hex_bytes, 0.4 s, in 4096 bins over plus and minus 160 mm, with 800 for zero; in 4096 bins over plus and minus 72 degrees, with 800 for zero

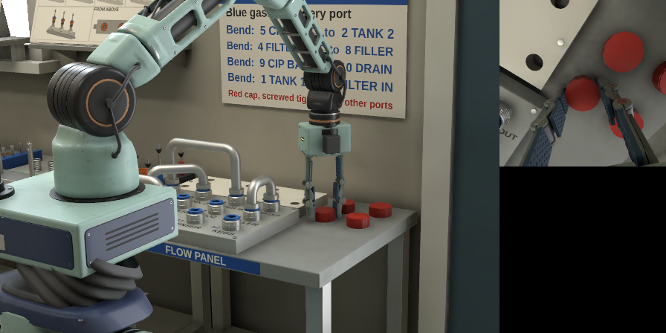R 144 502 1681, -1 100 0, 96 1 28, 45. Base. Camera 527, -1 24 97, 100 2 0

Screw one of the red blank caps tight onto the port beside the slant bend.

84F72F5578017FF72FBE4800800800
